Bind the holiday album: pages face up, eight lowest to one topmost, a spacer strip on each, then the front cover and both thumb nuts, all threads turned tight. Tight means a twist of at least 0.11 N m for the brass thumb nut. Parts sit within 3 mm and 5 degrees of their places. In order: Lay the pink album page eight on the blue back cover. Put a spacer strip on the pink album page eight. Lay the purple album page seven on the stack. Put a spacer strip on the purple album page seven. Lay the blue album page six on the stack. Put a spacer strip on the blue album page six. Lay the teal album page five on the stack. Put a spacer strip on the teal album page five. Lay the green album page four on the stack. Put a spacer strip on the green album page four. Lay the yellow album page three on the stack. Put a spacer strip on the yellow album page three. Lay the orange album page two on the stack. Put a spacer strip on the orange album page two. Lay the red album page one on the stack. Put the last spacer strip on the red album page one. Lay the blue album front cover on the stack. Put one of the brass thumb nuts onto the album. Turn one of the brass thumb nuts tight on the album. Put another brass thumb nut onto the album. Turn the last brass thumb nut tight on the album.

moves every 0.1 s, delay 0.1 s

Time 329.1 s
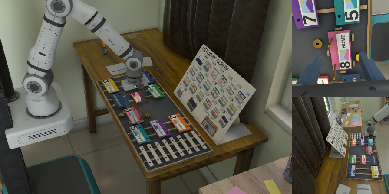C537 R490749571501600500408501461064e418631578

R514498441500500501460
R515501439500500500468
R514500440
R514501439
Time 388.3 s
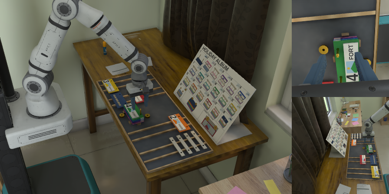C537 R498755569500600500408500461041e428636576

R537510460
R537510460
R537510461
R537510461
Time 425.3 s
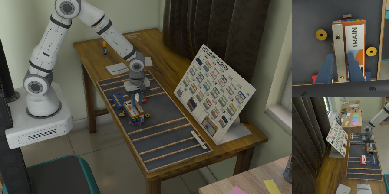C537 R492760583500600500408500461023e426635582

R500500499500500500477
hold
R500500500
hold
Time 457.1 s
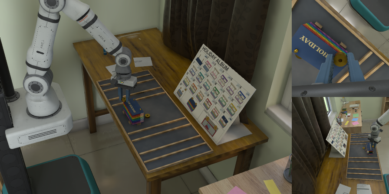C537 R478755586499600500401499517024e413629583

R509501512501441500500
R508501512500442500500
R507500510500444500500
R505500508501445500500
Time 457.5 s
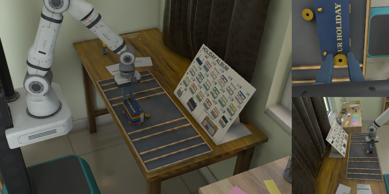C537 R481755591500600500420500440024e416630585

R504500505501448500500
R503500504500454500500
R502500502500471500500
R501500501500487500500
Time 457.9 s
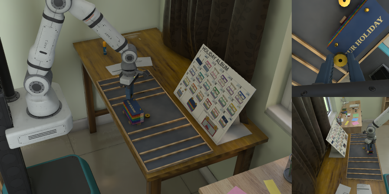C537 R483755593500600500475500403024e417631586

hold
hold
hold
R503500499
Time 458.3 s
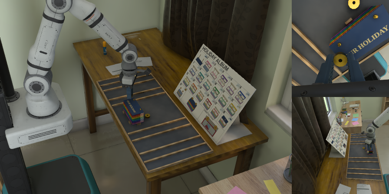C537 R483755593500600500480500402024e417631586

R506500499
R510501498
R511501498
R509503498
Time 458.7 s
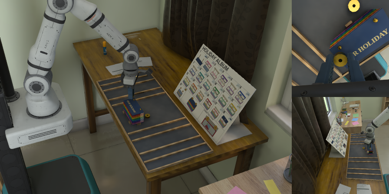C537 R486755593500600500480500402024e420632586

R505504499
R502505500
R500505500
R499505500
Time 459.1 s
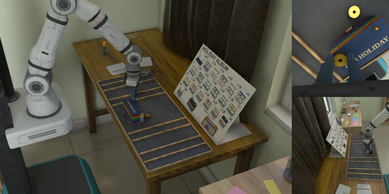C537 R488757592500600500480500402024e422633586

R499504500
R499504500
R500502500
hold
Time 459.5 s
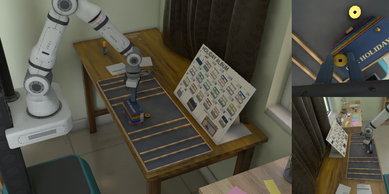C537 R487758592500600500480500402024e422633586

hold
R499501500500524500500
R500501500500549500500
R500501500500563500500
R500501500500564500500
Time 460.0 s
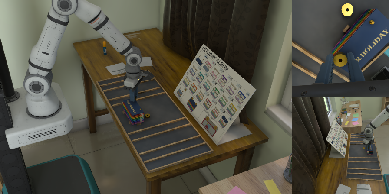C537 R487758592500600500442500418024e422633586

R500501501500564500500
R500501501500564500500
R500501501500564500500
R500501501500564500500
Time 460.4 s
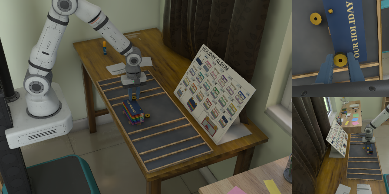C537 R487758592500600500400500492024e422633586

R500501501500564500500
R500501500500564500500
R500501500500564500500
R500501500500564500500
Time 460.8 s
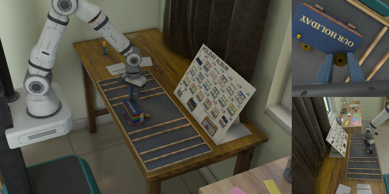C537 R487758592500600500430500571024e422633586

R500501500500564500500
R501501500500564500500
R501501500500564500500
R501501500500564500500
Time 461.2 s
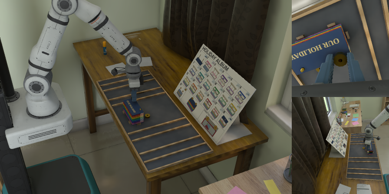C537 R487758592500600500510500600024e422633586

R500501500500564500500
R500501500500564500500
R500501500500564500500
R500501499500564500500
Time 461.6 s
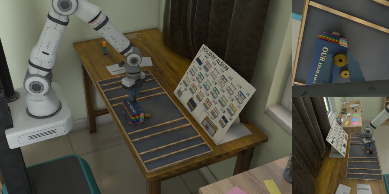C537 R487758592500600500583500556024e422633586

R500501499500564500500
R500502499500564500500
R500502499500564500500
R500502500499563500500
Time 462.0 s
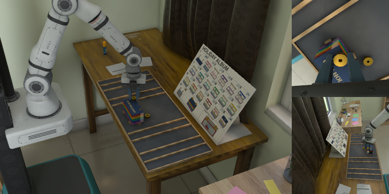C537 R487758592500600500596500473024e422633586

R500502500499557500500
R499502500500550500500
R499501500500539500500
R499502500500530500510
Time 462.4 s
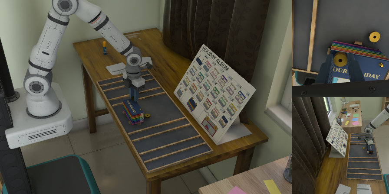C537 R487758592500600500552500415024e422633586

R499502500500517500508
hold
hold
R500499500500496500500
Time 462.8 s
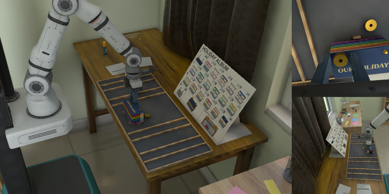C537 R487759592500600500534500406032e423633586

R501499500500477500500
R501499500500456500500
R500499500500443501500
R500499500500440501500
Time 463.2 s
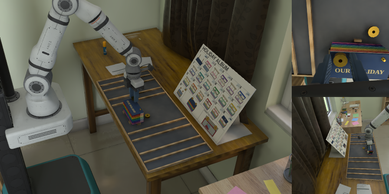C537 R488759592500600500567500426032e423633586

R500500500500440500500
R500500500500440500500
R500500500500440500500
R500500500501440500500
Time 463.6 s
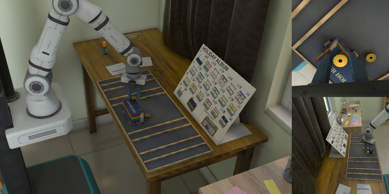C537 R487759592500600499600500500032e423633586

R500500499501440500500
R500499499500440500500
R500499500500440500500
R500500501500440501500
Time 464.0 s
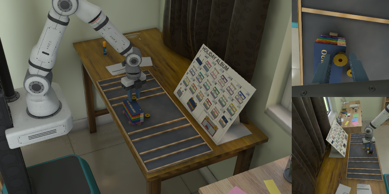C537 R488759592500600500568500574032e422633586

R500500500500441501500
R500500500500440500500
R499500500500440500500
R499500500500440500500
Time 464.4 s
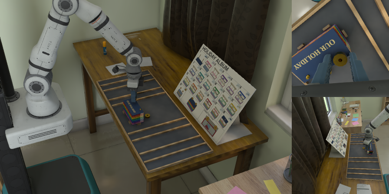C537 R488759592500600500491500600032e423633586

R500500500500440500500
R500500500500440500500
R500500500500440500500
R500500500500440500500
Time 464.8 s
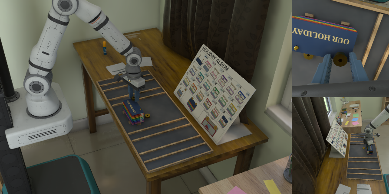C537 R487759592500600500421500561032e423633586

R500500500500440500500
R500500500500440501500
R500500500500440501500
R500500500500440500500
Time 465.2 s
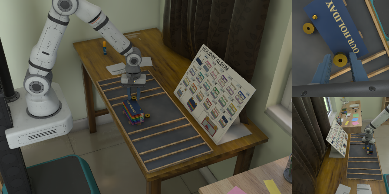C537 R487759592500600500402500483032e423633586

R500499499501441500500
R500499500501440500500
R500500500500440500500
R500500500500444500469
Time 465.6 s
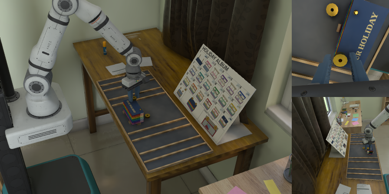C537 R488759592500600500446500416032e423633586

R500500500500463500500
hold
hold
hold
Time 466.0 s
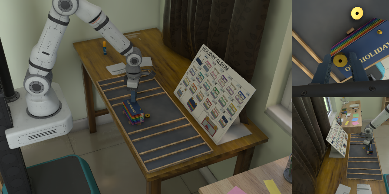C537 R488759592500600500486500401032e423633586

hold
hold
hold
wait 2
R500500500500524500500
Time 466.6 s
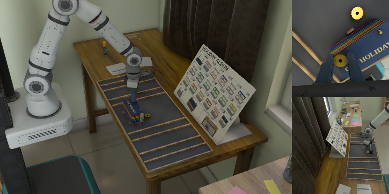C537 R487759592500600500486500401024e423633586

R500500500500549500500
R500500500500563500500
R500500500500564500500
R500500500500564500500
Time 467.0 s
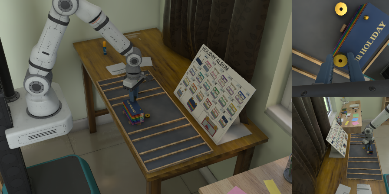C537 R487759592500600500430500429024e423633586

R500500500499564500500
R500500500499564500500
R500500500500564500500
R500500500500564500500
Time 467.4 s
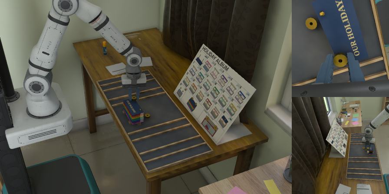C537 R487759592500600500400500509024e423633586

R500500500500564500500
R500500500499564500500
R500500500499564500500
R500501500500564500500
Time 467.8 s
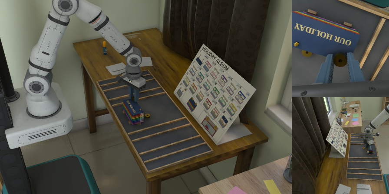C537 R487759592500600500444500583024e423633586

R500501500500564500500
R500500500499564500500
R500501500499564500500
R500501500500564500500
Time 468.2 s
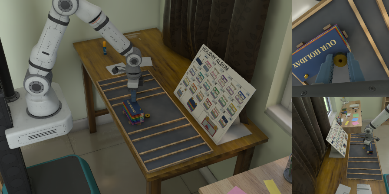C537 R487759592500600500529500596024e423633586

R500501500500564500500
R500501500499564500500
R500501500499564500500
R500501499500564500500
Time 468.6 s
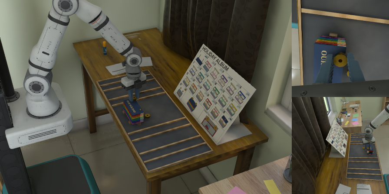C537 R488759592500600500592500538024e423633586

R500501499500564500500
R500501500500564500500
R500501500499563500500
R499501500500557500500
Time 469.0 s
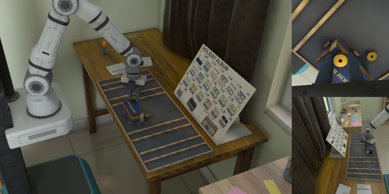C537 R488759592500600500588500453024e423633586

R499501500500549500500
R499501500500539500500
R500501500500529501510
R500501500500516501508
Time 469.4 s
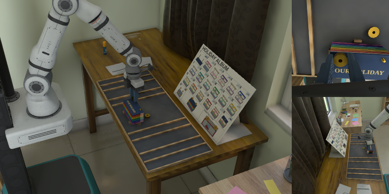C537 R488759592500600500548500412024e423633586

R499501500500506500500
hold
R500499500500496500500
R500499500500477500500
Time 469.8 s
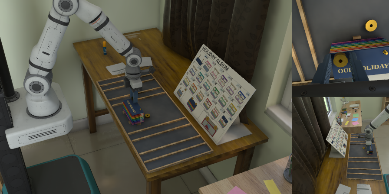C537 R487759592500600500535500406032e423633586

R500499500500455500500
R500499500500443500500
R500499500500440500500
R500500500500440500500
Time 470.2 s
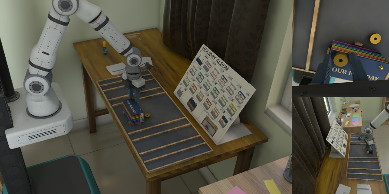C537 R487759592500600500582500442032e423633586

R500500500500439500500
R500500500500440501500
R500500500500440501500
R500500499500440500500
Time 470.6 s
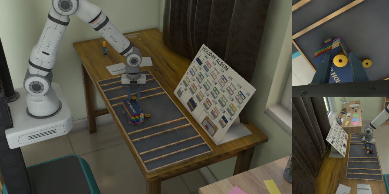C537 R487759592500600500598500521032e423633586

R500500499501439500500
R500499500501440500500
R500500500500440501500
R500500500500440500500
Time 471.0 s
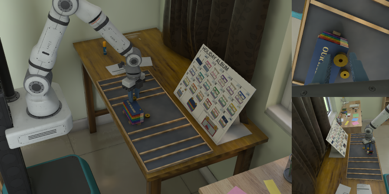C537 R488759592500600500550500587032e423633586

R500500500500439500500
R500499500500440500500
R499499500500440500500
R500500500500440500500
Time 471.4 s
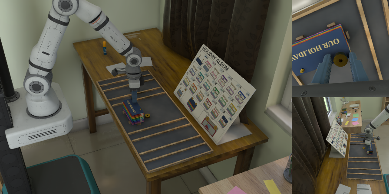C537 R487759592500600500469500595032e423633586

R500500500500439500500
R500500500500440500500
R500500500500440500500
R500500500500440500500
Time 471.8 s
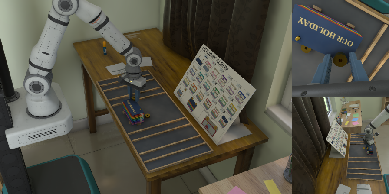C537 R487759592500600500409500541032e423633586

R500500500500439500500
R500500500500440500500
R500500500500440500500
R500500500500440500500
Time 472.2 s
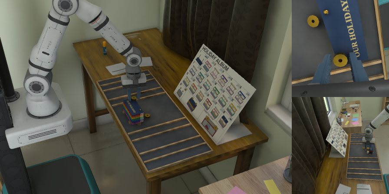C537 R487759592500600500408500460032e423633586

R500500500500439500500
R500500500500440500500
R500500500500444501469
R500499500500463501500
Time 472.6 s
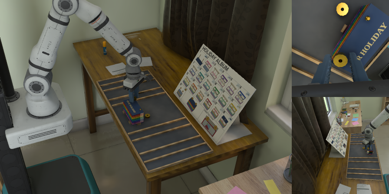C537 R488759592500600500468500405032e423633586

R500499500500484500500
hold
hold
hold
